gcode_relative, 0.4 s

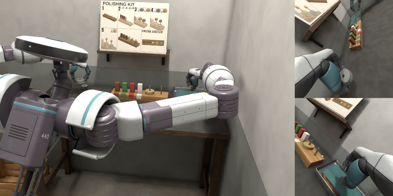R 972 -331 923, 32 20 -92, 72 58 38, 25, tips 21 35 153, 30 80 155, 5 81 154. L 788 361 919, 12 14 -98, -77 64 0, 50, tips 21 -22 153, 30 -92 155, 6 -93 154. Base. Camera -619 -655 1582, 84 33 -43, 37 -93 3

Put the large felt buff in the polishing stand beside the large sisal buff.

T2 G91 G1 X-3.9 Y-69.2 Z7.2 A0.1 B0.1 C5.8 S35.3
